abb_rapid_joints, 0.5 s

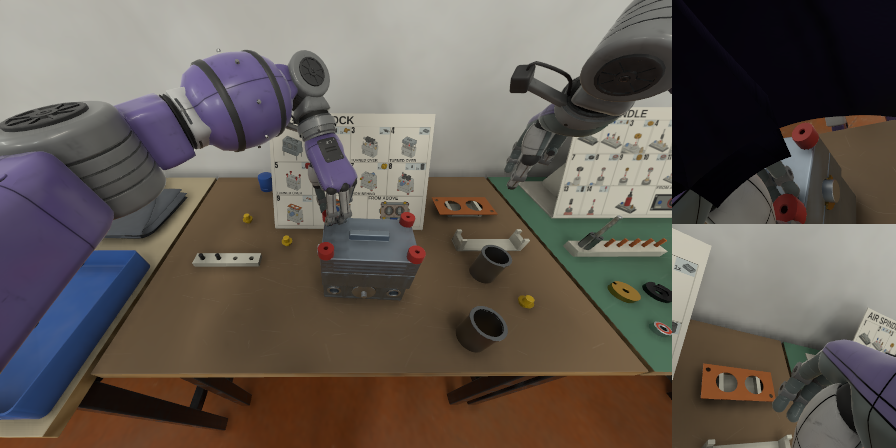R joints 150 65 -109 113 68 -85 79, 532 -323 1044, 0 0 -100, 84 -54 0, 38, tips 15 20 124, 24 73 125, 6 73 125, -10 40 66. L joints 121 15 -86 62 126 -101 -97, 500 14 976, -2 1 -100, 86 52 -1, 19, tips 15 -29 124, 24 -61 125, 6 -63 125, -10 -43 56. Torso joints 384. Base. Head 0 45. Camera 182 0 1266, 71 0 -71, 0 -100 0
T_ROB_R: MoveAbsJ [150.1,65.1,-109.4,112.5,68.2,-85.4,78.5], vmax, fine, tool0;
T_ROB_R: g_MoveTo 38.1;
T_ROB_R: Set_thumb [14.9,20.1,124.2];
T_ROB_R: Set_index [24.1,73.2,125.2];
T_ROB_R: Set_middle [6.5,73.2,125.1];
T_ROB_R: Set_ring [-9.8,40.3,66.0];
T_ROB_L: MoveAbsJ [120.5,14.7,-86.4,61.7,126.3,-101.0,-96.7], vmax, fine, tool0;
T_ROB_L: g_MoveTo 18.8;
T_ROB_L: Set_thumb [14.9,-28.6,124.0];
T_ROB_L: Set_index [24.1,-61.5,125.0];
T_ROB_L: Set_middle [5.6,-63.2,125.0];
T_ROB_L: Set_ring [-9.9,-42.8,55.6];
Set_torso [384.1];
Set_base [0.0,0.0,0.0];
Set_head [0.0,45.0];

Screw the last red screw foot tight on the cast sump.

T_ROB_R: MoveAbsJ [150.3,65.2,-109.3,112.5,68.3,-85.5,78.5], vmax, fine, tool0;
T_ROB_R: g_MoveTo 38.4;
T_ROB_R: Set_thumb [14.7,19.5,124.3];
T_ROB_R: Set_index [24.1,73.3,125.1];
T_ROB_R: Set_ring [-9.8,40.4,65.4];
T_ROB_L: MoveAbsJ [130.9,-1.4,-109.0,49.3,130.1,-116.0,-145.3], vmax, fine, tool0;
T_ROB_L: g_MoveTo 4.1;
T_ROB_L: Set_thumb [14.9,-43.6,120.0];
T_ROB_L: Set_index [23.1,-56.1,123.9];
T_ROB_L: Set_middle [5.6,-56.2,122.0];
T_ROB_L: Set_ring [-9.9,-42.1,56.2];
Set_torso [382.7];
Set_base [-0.1,-0.2,0.0];
Set_head [0.0,44.9];
